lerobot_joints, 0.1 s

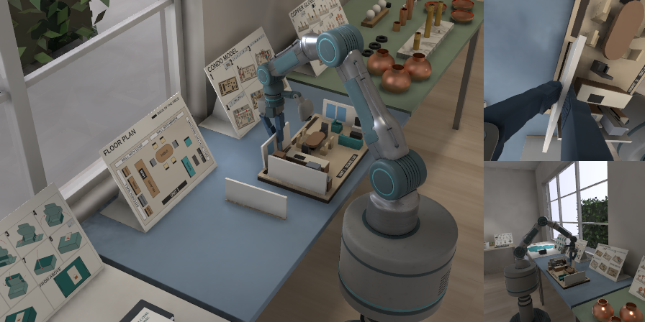R joints 22 36 95 -2 58 -112, 530 -206 105, -17 4 -99, -99 -2 16, 7. Torso joints 118. Base. Camera -412 1600 1463, 42 -69 -58, -86 -51 -1
{"j1.pos": 21.8, "j2.pos": 36.1, "j3.pos": 95.0, "j4.pos": -1.5, "j5.pos": 58.4, "j6.pos": -111.8, "grip.pos": 8, "t1.pos": 118.2, "forward.pos": 0.0, "left.pos": 0.0, "turn_left.pos": 0.0}

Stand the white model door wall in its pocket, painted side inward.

{"j1.pos": 21.8, "j2.pos": 36.6, "j3.pos": 95.0, "j4.pos": -1.5, "j5.pos": 58.0, "j6.pos": -111.8, "grip.pos": 0, "t1.pos": 118.2, "forward.pos": 0.0, "left.pos": 0.0, "turn_left.pos": 0.0}
